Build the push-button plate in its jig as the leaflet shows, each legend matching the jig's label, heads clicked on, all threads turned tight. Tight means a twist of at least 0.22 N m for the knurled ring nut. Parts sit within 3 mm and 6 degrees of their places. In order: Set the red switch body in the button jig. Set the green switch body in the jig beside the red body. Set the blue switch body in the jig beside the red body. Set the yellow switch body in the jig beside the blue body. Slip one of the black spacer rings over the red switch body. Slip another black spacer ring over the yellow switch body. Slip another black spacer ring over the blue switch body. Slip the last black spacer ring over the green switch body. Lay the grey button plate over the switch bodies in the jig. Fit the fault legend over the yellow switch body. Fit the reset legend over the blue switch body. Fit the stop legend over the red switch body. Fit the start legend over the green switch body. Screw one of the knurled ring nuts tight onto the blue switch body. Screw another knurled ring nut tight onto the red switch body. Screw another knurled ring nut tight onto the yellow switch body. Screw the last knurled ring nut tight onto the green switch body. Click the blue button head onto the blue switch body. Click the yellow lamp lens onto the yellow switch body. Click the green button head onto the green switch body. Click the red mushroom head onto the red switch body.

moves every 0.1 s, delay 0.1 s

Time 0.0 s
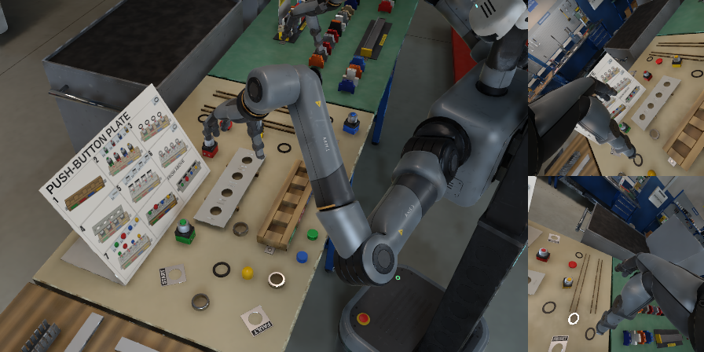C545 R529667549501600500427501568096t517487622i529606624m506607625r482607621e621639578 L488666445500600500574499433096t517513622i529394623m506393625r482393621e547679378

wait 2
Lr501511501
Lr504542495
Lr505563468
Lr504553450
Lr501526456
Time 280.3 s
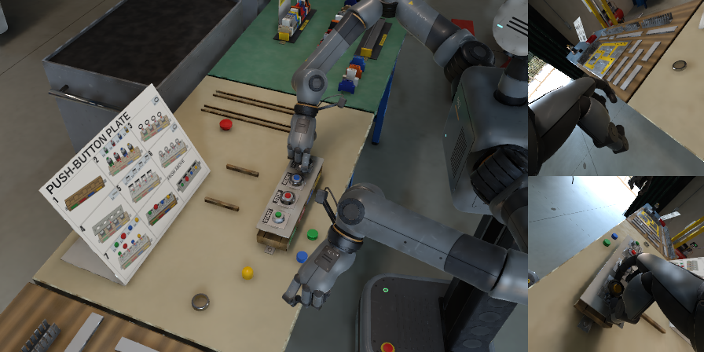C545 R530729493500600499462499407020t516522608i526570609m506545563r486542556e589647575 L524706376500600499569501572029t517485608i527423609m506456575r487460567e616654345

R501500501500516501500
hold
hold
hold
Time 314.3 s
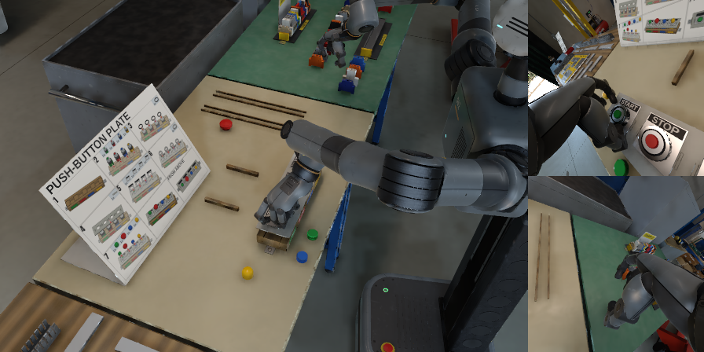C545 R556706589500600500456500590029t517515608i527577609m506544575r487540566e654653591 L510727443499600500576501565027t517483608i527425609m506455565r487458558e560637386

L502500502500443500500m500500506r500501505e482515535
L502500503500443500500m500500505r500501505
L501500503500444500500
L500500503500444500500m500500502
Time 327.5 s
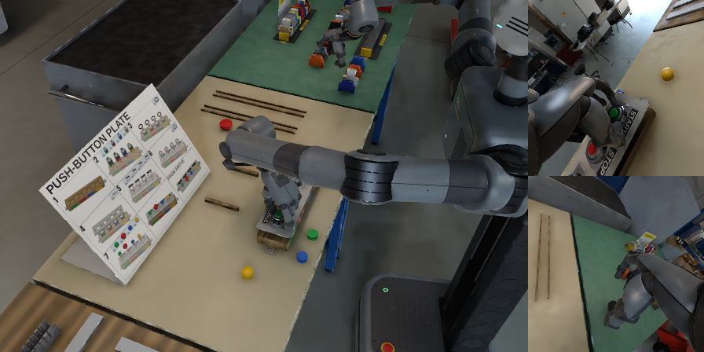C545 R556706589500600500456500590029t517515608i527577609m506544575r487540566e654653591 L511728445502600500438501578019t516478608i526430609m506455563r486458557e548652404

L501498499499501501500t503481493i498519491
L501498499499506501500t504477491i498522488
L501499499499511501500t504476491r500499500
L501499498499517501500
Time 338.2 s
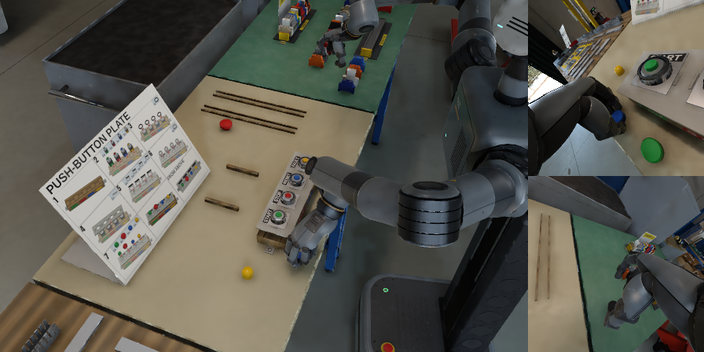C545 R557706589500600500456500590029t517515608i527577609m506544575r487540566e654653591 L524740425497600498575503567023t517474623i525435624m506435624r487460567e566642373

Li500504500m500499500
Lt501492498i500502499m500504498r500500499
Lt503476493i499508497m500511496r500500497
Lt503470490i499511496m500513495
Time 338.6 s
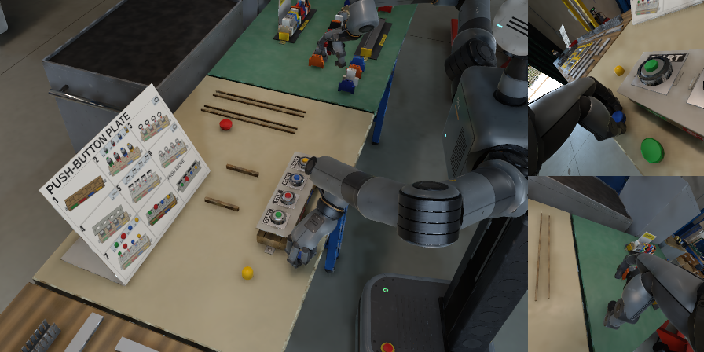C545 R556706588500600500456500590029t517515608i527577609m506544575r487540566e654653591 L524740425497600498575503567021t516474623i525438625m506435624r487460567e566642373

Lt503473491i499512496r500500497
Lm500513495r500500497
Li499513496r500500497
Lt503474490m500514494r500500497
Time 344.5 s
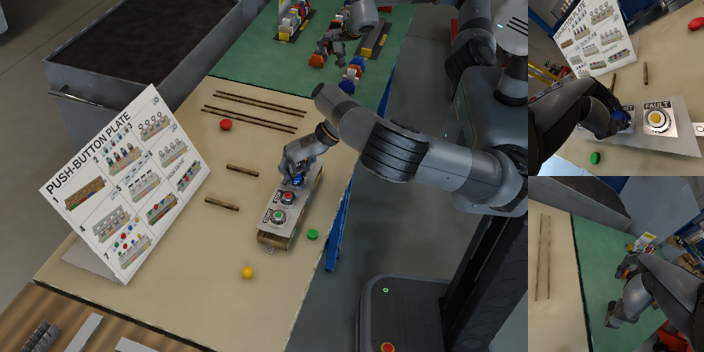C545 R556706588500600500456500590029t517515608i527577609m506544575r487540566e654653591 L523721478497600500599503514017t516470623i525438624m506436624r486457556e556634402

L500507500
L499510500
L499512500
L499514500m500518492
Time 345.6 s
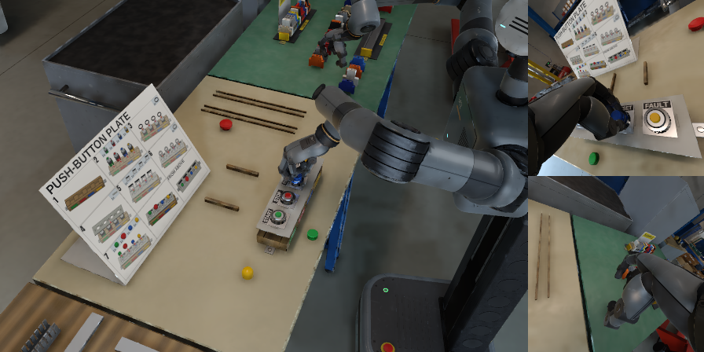C545 R557706588499600500456499590029t517515608i527577609m506544575r487540566e654653591 L523722478496600500599504515016t515471623i525439624m506437624r486457556e555635402

L499501500t500500501i500501500m500501500
Lt500501500i500499500m500499500
L500501500t500501500i500498500m500498500
L501500500t500500499i500497500m500498500
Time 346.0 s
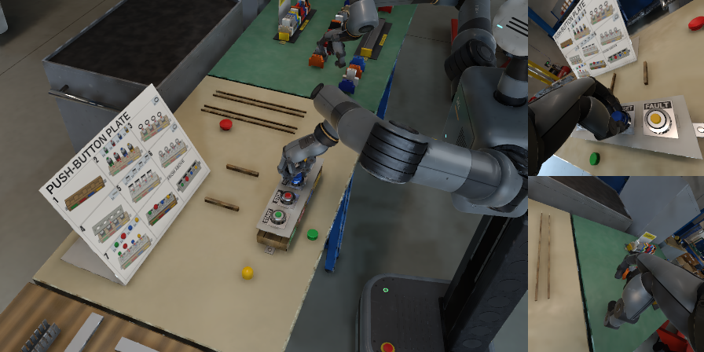C545 R556706588500600500456500590029t517515608i527577609m506544575r487540566e654653591 L523721478497600500599503515020t515474624i525439624m506436624r486457556e556635402

L500499500t500501499i500497500m500497500
L500497500t501508500i501491501m500491500r500502504
L500493499t501509500i501490501m500490500r500503506
R500500499 L499488497t501507500m500494500r500502507
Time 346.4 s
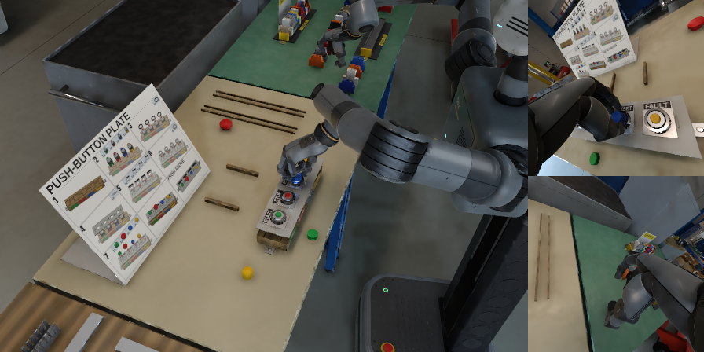C545 R556706589500600500456500590029t517515608i527577609m506544575r487540566e654653591 L523721478497600500599503514027t515476623i525434624m506431624r486457557e556634401

L496484491500499500500t501502500i500496500r500501506
L489486476500495500500i500498500r500500504
L481491461500491500500r500500503
L476497450500488500500
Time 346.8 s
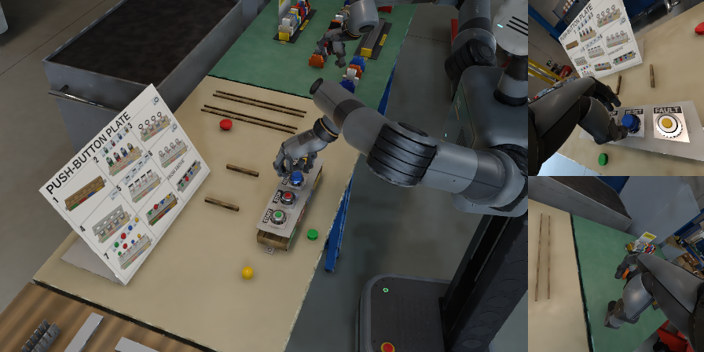C545 R557706589500600500456500590029t517515608i527577609m506544575r487540566e654652591 L520715473497600500598503517040t517482623i526426625m506425624r487460565e558632396

R500500500 L473501444500487500500
L472503443500487500500
L472503443500487500500e515505472
L472503442500486500500e515504475
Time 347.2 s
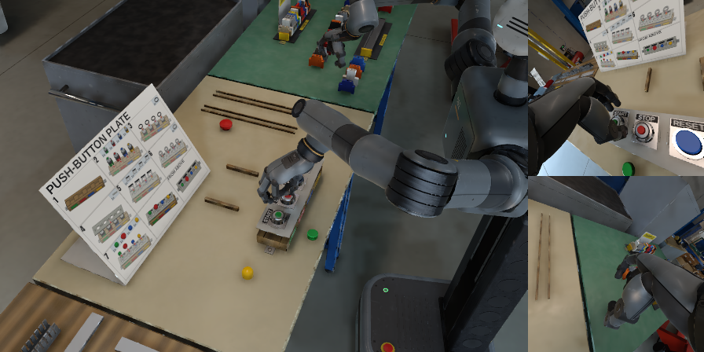C545 R556706588500600500456500590029t517515608i527577609m506544575r487540566e654653591 L509715450497600499594503535040t517482623i526425625m506425624r487460566e564635381

L472503442500486500500
L473509443499486500500
L475517448499487500500
R500500500 L481528462500488501500
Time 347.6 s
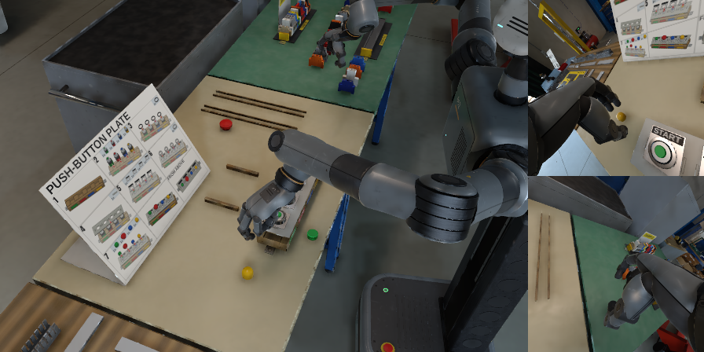C545 R556706588500600500456500590029t517515608i527577609m506544575r487540566e654652591 L497717425498600499584502554040t517481623i526425625m506425624r487460566e570638371

L488536478500490501500
L495532492500493500500
L499522498499496500500
L501511500
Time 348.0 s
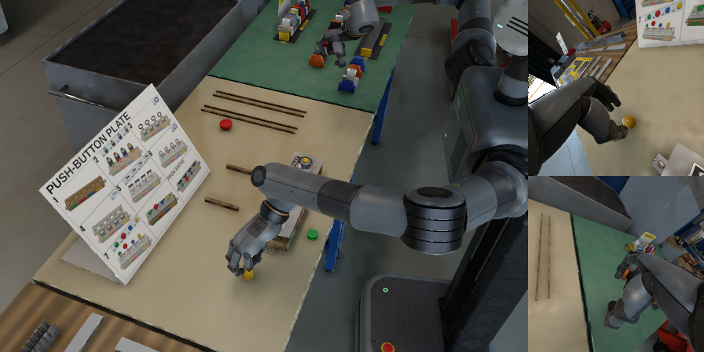C545 R556706588500600500456500590029t517515608i527577609m506544575r487540566e654652591 L492730413498600499575502566040t517481623i526425625m506425624r487460566e567643371

L501504500
hold
hold
hold
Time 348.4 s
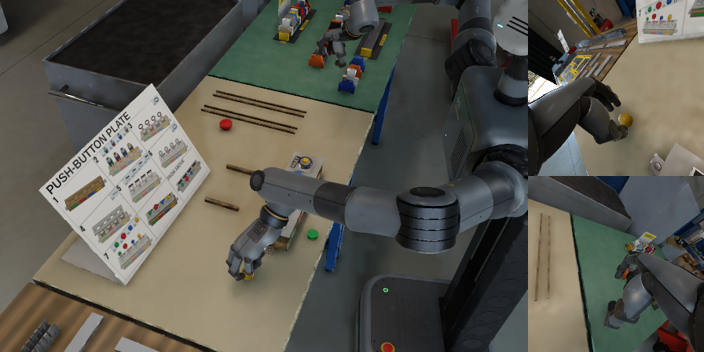C545 R557706588500600500456500590029t517515608i527577609m506544575r487540566e654652591 L492733413498600498575503567040t517481623i526425625m506425624r487460566e565645373

L499505501
L499511500501500500500e496502504
L499513500
L499511500
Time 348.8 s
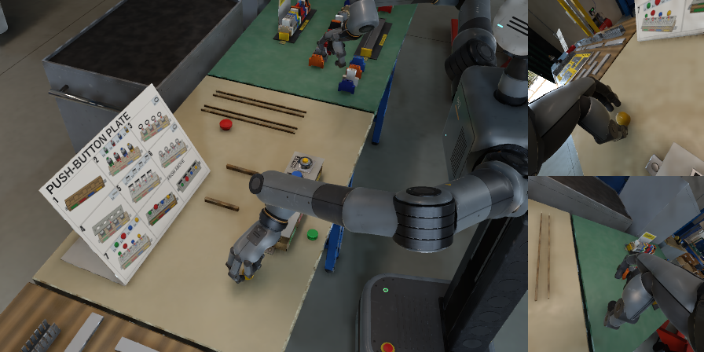C545 R556706588500600500456500590029t517515608i527577609m506544575r487540566e654652591 L491736413498600499575502567040t517481623i526425625m506425624r487460566e564645373

L500510500
L500507500
L500504500
hold
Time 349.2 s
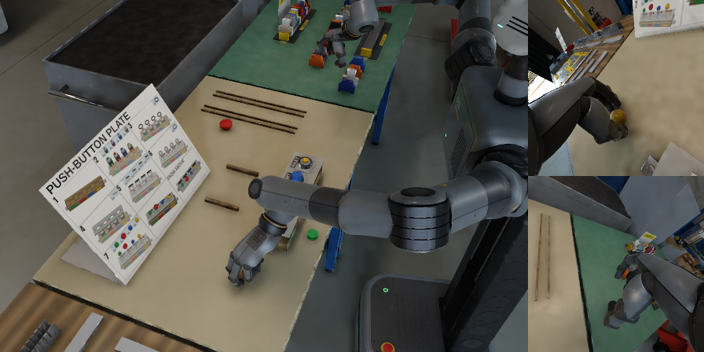C545 R556706588500600500456500590029t517515608i527577609m506544575r487540566e654652591 L491740413498600499575502567040t517481623i526425625m506425624r487460566e563646374

Lt500500501
hold
Lt500498501i500503500m500502501
Lt500495500i500505500m500504500
L500500500t500495500m500505500
Lt500494500i500505500m500505500
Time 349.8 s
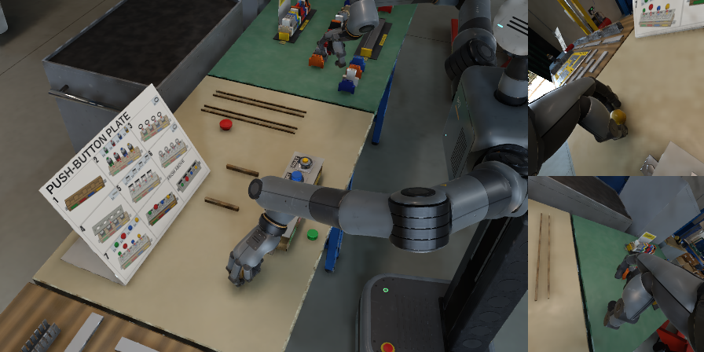C545 R557706589500600500456500590029t517515608i527577609m506544575r487540566e654652591 L491740413498600499575502567038t517481624i526427625m506426625r487460566e563647374

Lt500495500i500505500m500505500
Lt500495500i500505500m500505500
Lt500495500i500505500m500505500
Lt500495500i500505500m500505500
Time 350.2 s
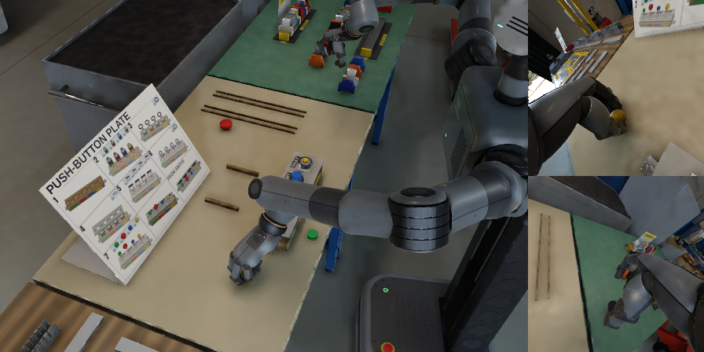C545 R557706588500600500456500590029t517515608i527577609m506544575r487540566e654652591 L491740413498600499575502567025t517474624i525434625m506433625r487460566e563646374

Lt500498500i500501500m500501500
Lt502484495i499507497m500506497r500500499
Lt503471489i499513495m500512494r500500497
Lt505462482i498519492m500518491
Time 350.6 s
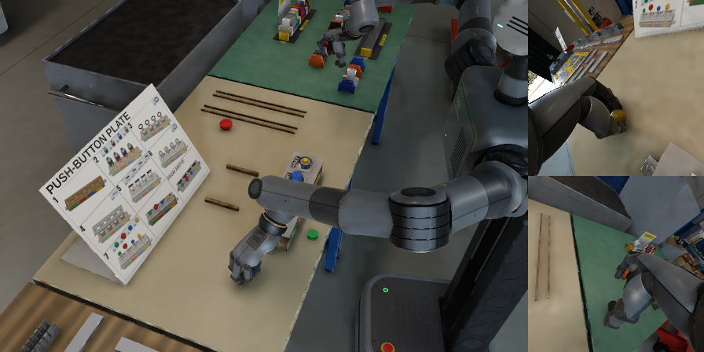C545 R556706588500600500456500590029t517515608i527577609m506544575r487540566e654652591 L491740413498600499575502567021t517473624i525436625m506435625r487460566e563646374

Lt504464483r500500497
Lt505464484i498520493m500518492r500500497
hold
Lr500500497
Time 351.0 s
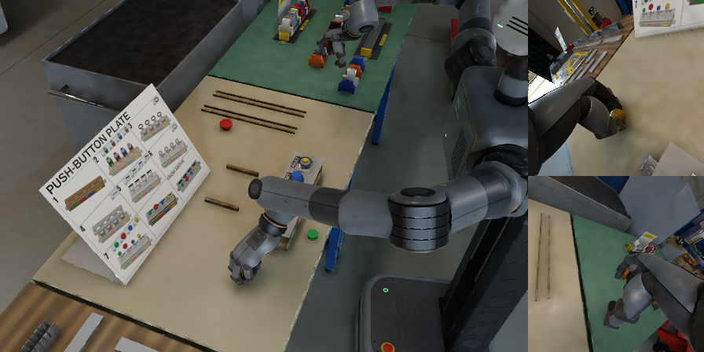C545 R556706588500600500456500590029t517515608i527577609m506544575r487540566e654652591 L491740413498600499575502567018t516470623i525436624m506436624r487460562e563647374

L500498500
L500497500r500500497
L501493500
L501490500
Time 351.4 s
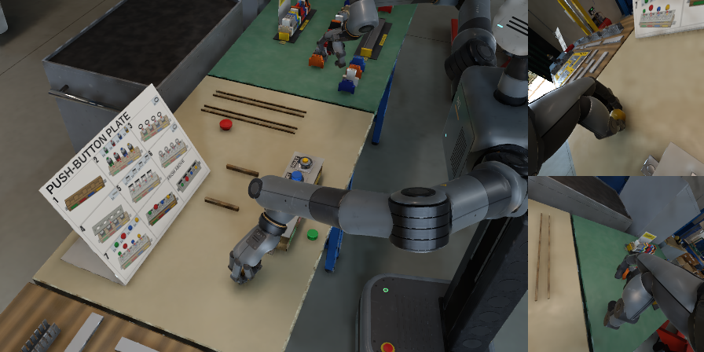C545 R556706588500600500456500590029t517515608i527577609m506544575r487540566e654652591 L491739413498600499575502567018t516470623i525436625m506436624r487460559e563646374

L500485500r500499499
L500479501500501500500
L502469507500505500500
L504463517500509500500r500499499
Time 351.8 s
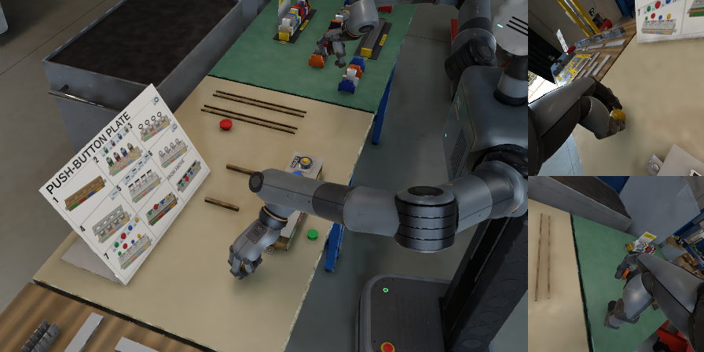C545 R556706588500600500456500590029t517515608i527577609m506544575r487540566e654652591 L491733413498600499575502566018t516470623i525436625m506436624r487459558e565644373

L507466534500512500500
L510475549500514500500e495487515
L511485558499515500500
L512490560499515500500
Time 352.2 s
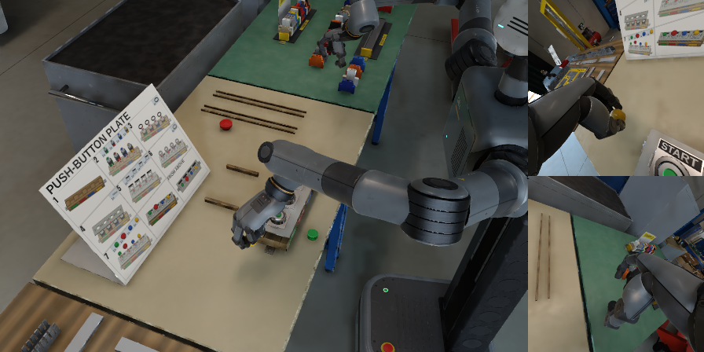C545 R557706588500600500456499590029t517515608i527577609m506544575r487540566e654652591 L493720424498600499583502555018t516470623i525436625m506436624r487458557e567639374

L514492559500515500500
L517492557501514500500
L522492555501514500500e491492526
L528492553500515500500
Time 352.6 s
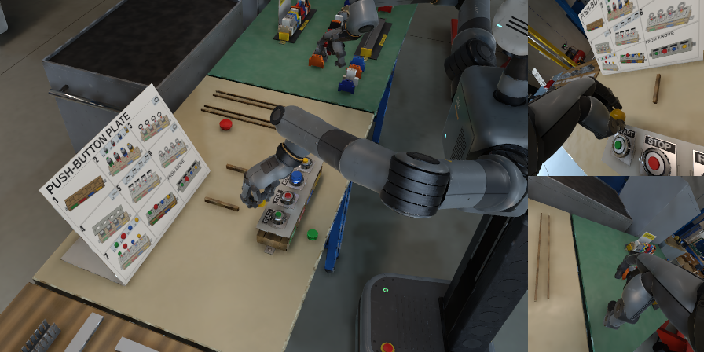C545 R556706589500600500456500590029t517515608i527577609m506544575r487540566e654652591 L499716450497600499594503535018t516470623i525436625m506436624r487458557e561636385

L533492550500515500500
L536492548500514500500
L538494546500514500500
L538496545501514500500
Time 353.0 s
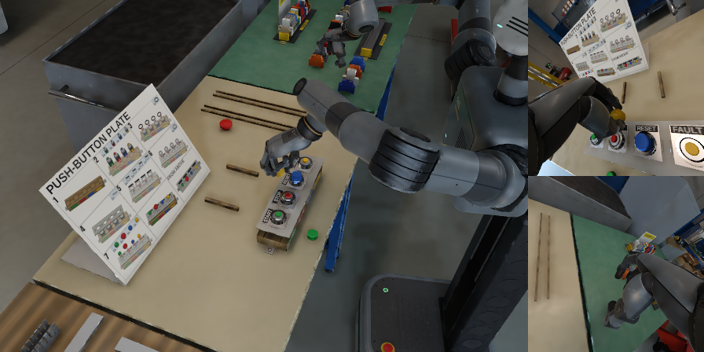C545 R556706589500600500456500590029t517515608i527577609m506544575r487540566e654653591 L513712475497600499599503512018t516470623i525436625m506436624r487458557e558633396

L533504540501513500500
L526512532500511500500e495500524
L515517518500508499500e496503516
L505516506
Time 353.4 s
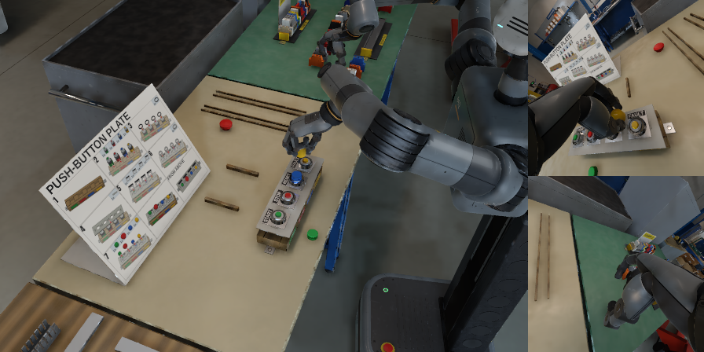C545 R557706589500600500456500590029t517515608i527577609m506544575r487540566e654652591 L526712491496600500600504494018t516470623i525436625m506436624r487458557e556632407

L500510499501501500500
L500504499
hold
L500500500
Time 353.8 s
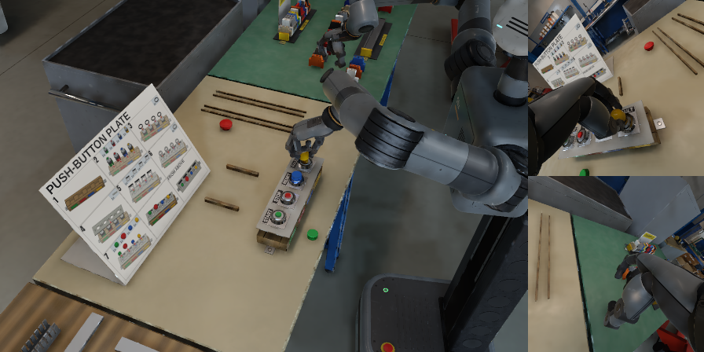C545 R556706588500600500456500590029t517515608i527577609m506544575r487540566e654653591 L529718494497600501599503489018t516470623i525436625m506436624r487458557e555633409

hold
hold
hold
hold
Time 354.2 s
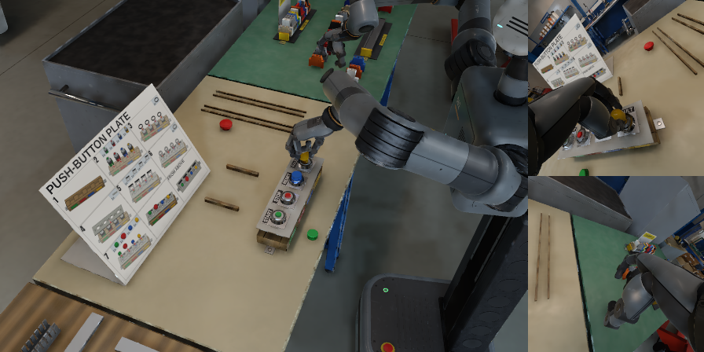C545 R556706589500600500456500590029t517515608i527577609m506544575r487540566e654653591 L529718494497600501599503489018t516470623i525436625m506436624r487458557e555633409

L502501500499500500500
L504502500
hold
L501501500
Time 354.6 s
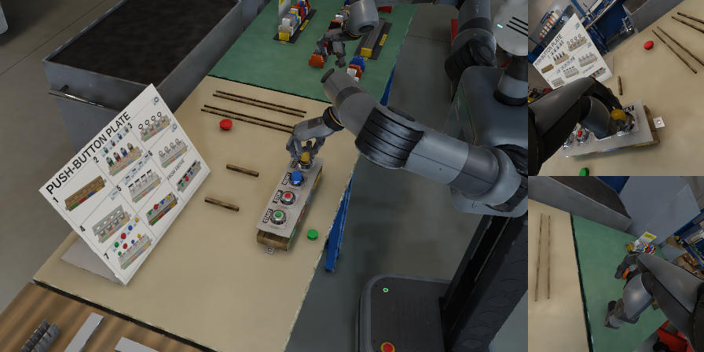C545 R556706589500600500456500590029t517515608i527577609m506544575r487540566e654653591 L530718494497600500599503489018t516470623i525436625m506436624r487458557e555633410

L501502500
L500503500
L500504500
L500504500
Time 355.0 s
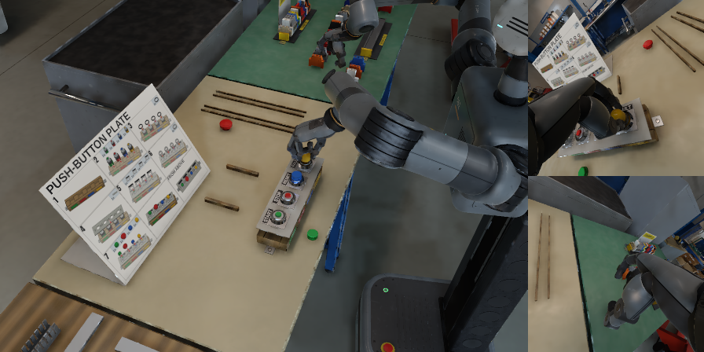C545 R556706588500600500456500590029t517515608i527577609m506544575r487540566e654653591 L530719494497600500599503489018t516470623i525436625m506436624r487458557e555634410

hold
L500502499
hold
hold
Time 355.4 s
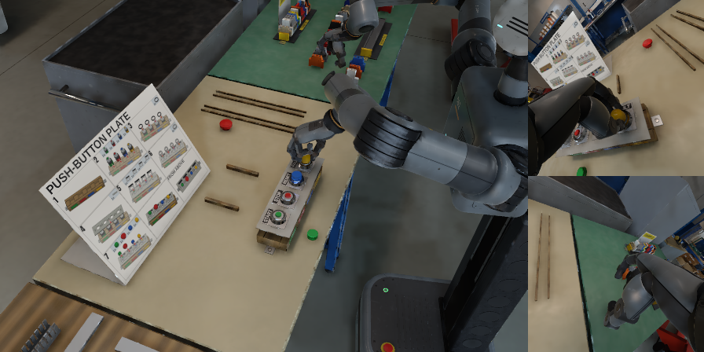C545 R556706588500600500456500590029t517515608i527577609m506544575r487540566e654653591 L530720494497600500599503489018t516470623i525436625m506436624r487458557e555634410

L500500500
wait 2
L500503500
L500506500
L500508500
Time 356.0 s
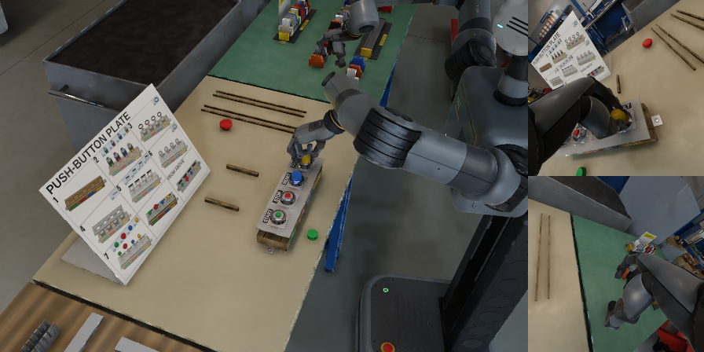C545 R557706588500600500456500590029t517515608i527577609m506544575r487540566e654653591 L530721494497600500599503489018t516470623i525436625m506436624r487458557e554634410

L500511500
L499513500t507465484i498520492m500519491r500499500
L499514499t506464483i498519493m500518492
L499515499
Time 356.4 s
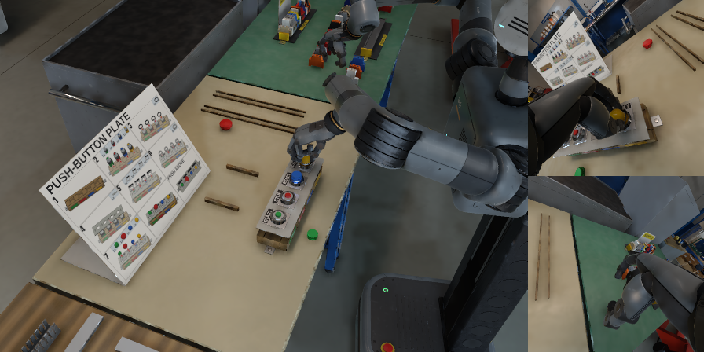C545 R557706588499600500456499590029t517515608i527577609m506544575r487540566e654652591 L530721494496600501599504489018t516470623i525437624m506436624r486458557e554635411

L499515500
L499515499
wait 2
L498502500t503481494i499510497m500509497
L499502500t500499500i500501500m500501500
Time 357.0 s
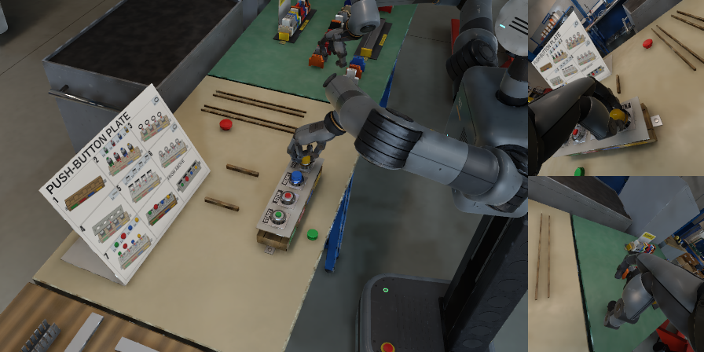C545 R557706588499600500456499590029t517515608i527577609m506544575r487540566e654653591 L530721494496600501599504489018t516470623i525437624m506436624r486457557e554635411

L499503500t500501500i500499500m500499500
L500501499t500501500i500498500m500498500
Li500497500m500498500
L500500500t500501500i500497500m500497500
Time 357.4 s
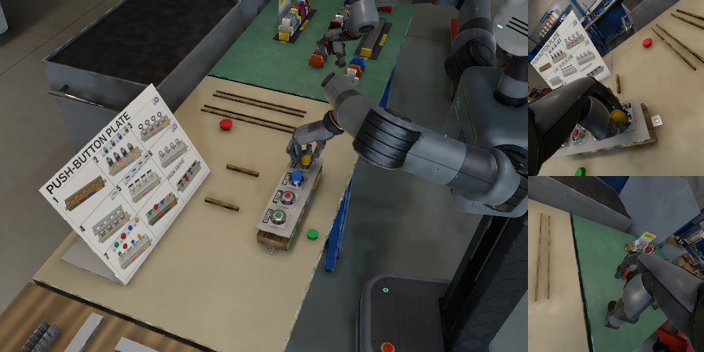C545 R557706588500600500456500590029t517515608i527577609m506544575r487540566e654653591 L530721494497600500599503489022t516473623i525436625m506435624r486457557e554635410

L500497500t501508500i501491500m500491500r500501504
L500493500t501510500m500491500r500502506
L500486500t501508500m500494500r500502507
L501479497500498500500t500503500r500502506
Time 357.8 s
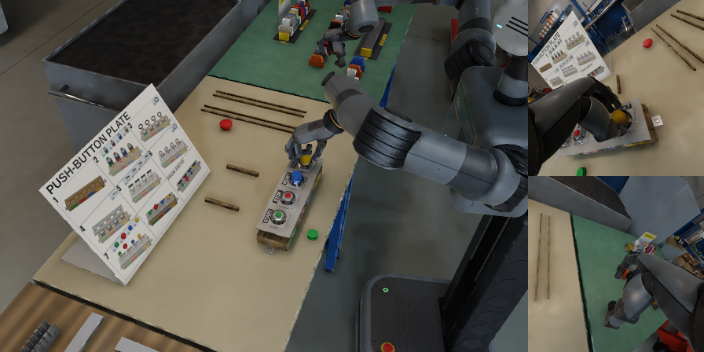C545 R556706589500600500456500590029t517515608i527577609m506544575r487540566e654653591 L530720494497600500599503489036t516479623i526427625m506427624r487458560e555634410

L501474485500488500500i500499500r500501504
L502475469500477500500t500499500
L502488452500469500500r500500501
L503503440500466500500
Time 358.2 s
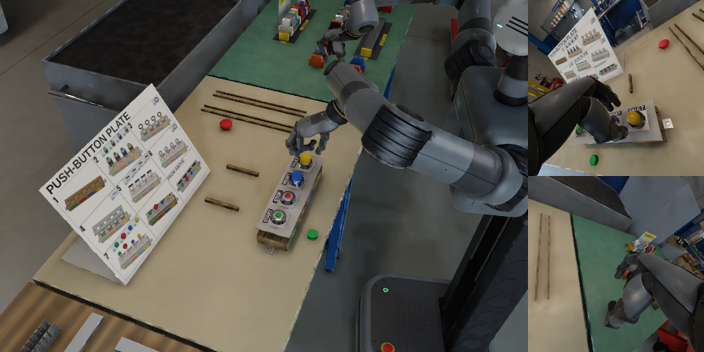C545 R556706589500600500456500590029t517515608i527577609m506544575r487540566e654653591 L530710487497600500600503506041t516482623i526425625m506425624r487460566e558629406

L503512435500464500500e507499476
L503516435499464500500
L502521439499465500500
L502528444499465500500
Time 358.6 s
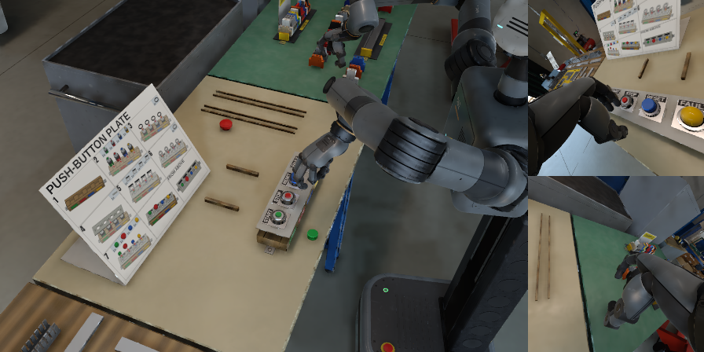C545 R556706588500600500456500590029t517515608i527577609m506544575r487540566e654653591 L532713461497600499584503555041t517482623i526425625m506425624r487460566e561629395

L502536459499468500500
L501541475499473500500
L500534490499481500500
L500522498499489500500
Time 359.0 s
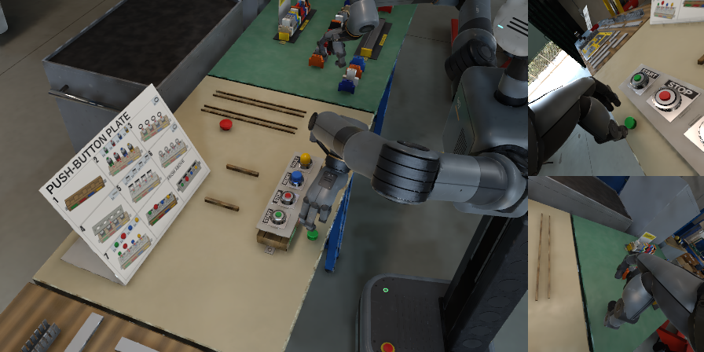C545 R556706588500600500456499590029t517515608i527577609m506544575r487540566e654653591 L532728443499600498550503586041t517482623i526425625m506425624r487460566e558637391

L501512500
L501505499500499500500
hold
hold
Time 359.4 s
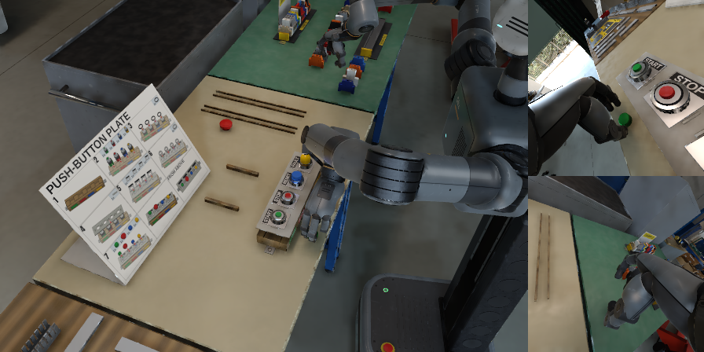C545 R557706589500600500456500590029t517515608i527577609m506544575r487540566e654653591 L533734442499600497541503591040t517482623i526425625m506425624r487460566e555641394

hold
hold
L499504500
L498509500
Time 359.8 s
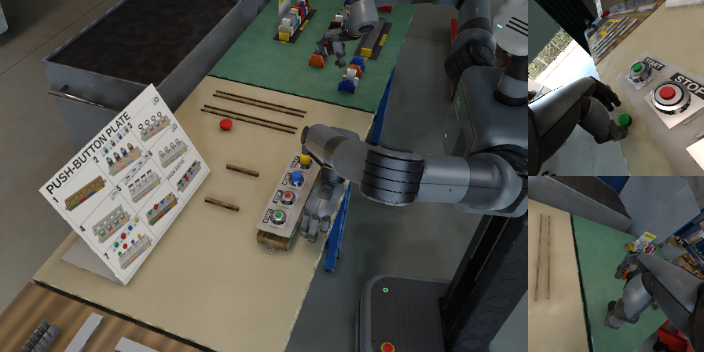C545 R556706589500600500456500590029t517515608i527577609m506544575r487540566e654653591 L532734442499600497541503591040t517482623i526425625m506425624r487460566e555641394

L498511500501500500500
L499510500
L500508500
L501506500e499499505
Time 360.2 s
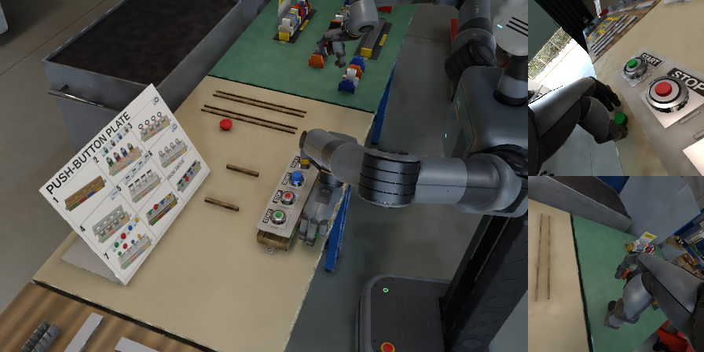C545 R556706588500600500456500590029t517515608i527577609m506544575r487540566e654653591 L532738442499600498541502591040t517482623i526425625m506425624r487460566e554643395

Le499499504
L500501500
hold
hold
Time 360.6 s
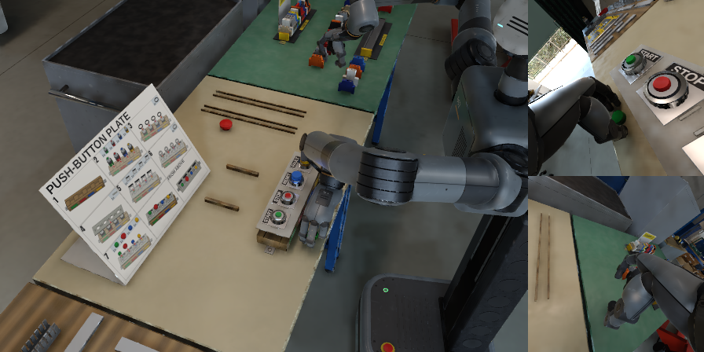C545 R557706589500600500456500590029t517515608i527577609m506544575r487540566e654652591 L532740443499600498541502591040t516482623i526425625m506425624r487460566e553643396

Lt501498500i500502500m500502500
Lt501495500i500505500m500505500
L500500500
Li500505500m500505500
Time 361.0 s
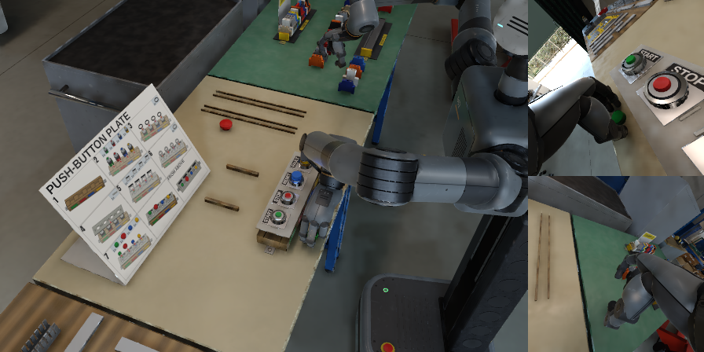C545 R557706589500600500456500590029t517515608i527577609m506544575r487540566e654652591 L532740443499600498541502591036t517480623i526428625m506428624r487460566e553643395

Lt500496500i500505500m500505500
Lm500505500
Lt500497500i500505500m500505500
Lt500496500i500505500m500505500
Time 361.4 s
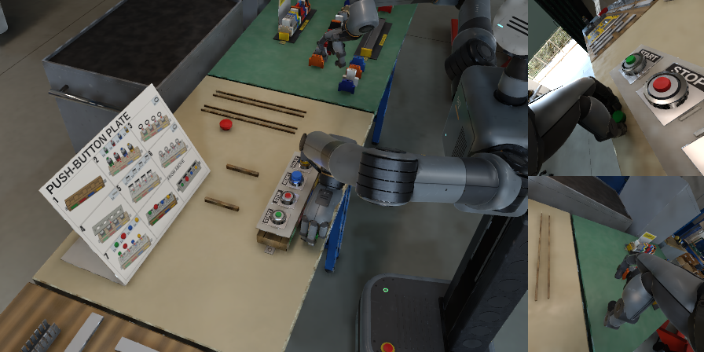C545 R557706588500600500456500590029t517515608i527577609m506544575r487540566e654652591 L532740443499600498541502591026t517476623i525433625m506434624r487460566e553643395

Lt500496500i500505500m500505500
Lt500499500i500505500m500505500
Lt500494499i500503499m500503499
Lt502479494i499509497m500508496r500500498
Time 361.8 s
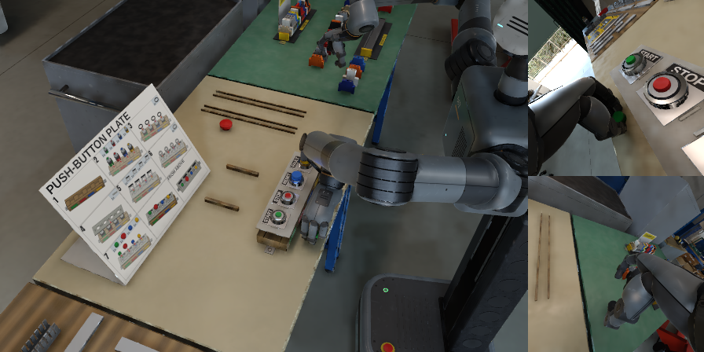C545 R556706588500600500456500590029t517515608i527577609m506544575r487540566e654652591 L532740443499600498541502591021t517476624i525438625m506438625r487460566e553643396

Lt504465487i499515494m500514493r500500497
Lt505462484i499517493m500516492
Li498519492m500518491r500500497
Lr500500497
hold
